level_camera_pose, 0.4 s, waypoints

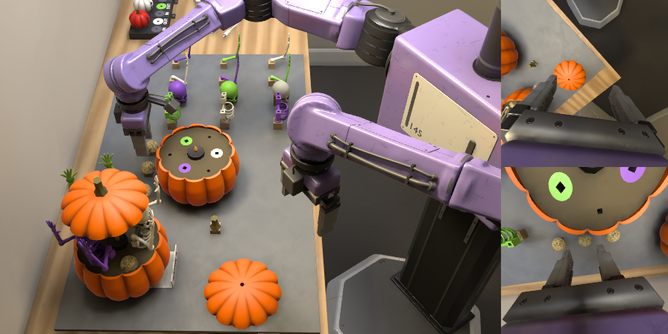R -266 977 908, 1 100 0, -1 0 -100, 44. L 85 807 593, 0 100 0, 54 0 -84, 94. Base. Camera 1100, -1 76 65, 100 2 0
R434744477501600500499500400044 L521702398500600500554500416094 B500500500

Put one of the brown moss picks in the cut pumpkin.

R434765477500600500498500400044
